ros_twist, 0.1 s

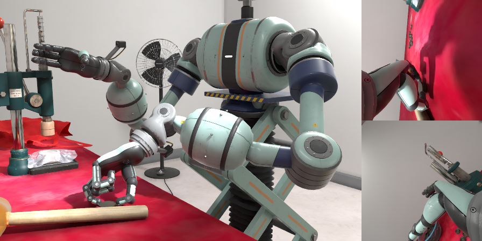R 607 -54 311, 58 81 3, 78 -57 26, 96, tips 15 -12 123, 21 106 124, 4 106 125, -13 107 122. L 607 186 8, 42 50 -76, -76 64 0, 17, tips 16 -24 107, 18 -68 108, 6 -45 63, -10 -43 57. Camera 879 835 297, -56 -81 -16, -82 57 -1

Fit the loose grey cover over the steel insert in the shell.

right_twist: {linear: {x: 0.000, y: 0.000, z: 0.000}, angular: {x: 0.00, y: 0.00, z: 0.00}}
right_gripper: {position: 0.096}
right_thumb: {thumb_x: 0.000, thumb_y: 0.000, thumb_z: 0.000}
right_index: {index_x: 0.000, index_y: 0.000, index_z: 0.000}
right_middle: {middle_x: 0.000, middle_y: 0.000, middle_z: 0.000}
right_ring: {ring_x: 0.000, ring_y: 0.000, ring_z: 0.000}
left_twist: {linear: {x: 0.002, y: 0.001, z: -0.007}, angular: {x: 0.00, y: 0.00, z: 0.00}}
left_gripper: {position: 0.002}
left_thumb: {thumb_x: 0.005, thumb_y: -0.015, thumb_z: -0.010}
left_index: {index_x: 0.005, index_y: 0.015, index_z: -0.010}
left_middle: {middle_x: 0.000, middle_y: 0.000, middle_z: 0.000}
left_ring: {ring_x: 0.000, ring_y: 0.000, ring_z: 0.000}
